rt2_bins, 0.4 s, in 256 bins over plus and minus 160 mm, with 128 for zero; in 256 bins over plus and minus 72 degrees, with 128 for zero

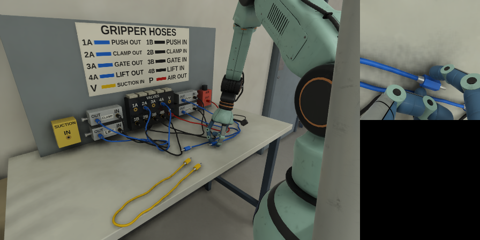R 388 -178 13, 2 24 -97, 12 96 24, 33, tips 0 28 102, 20 12 147, -19 12 147. Base. Camera -83 405 413, 72 -58 -37, -63 -78 -1

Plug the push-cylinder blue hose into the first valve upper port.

0 128 128 128 128 128 128 226 128 128 128 118 121 122 138 121 122 128 128 128
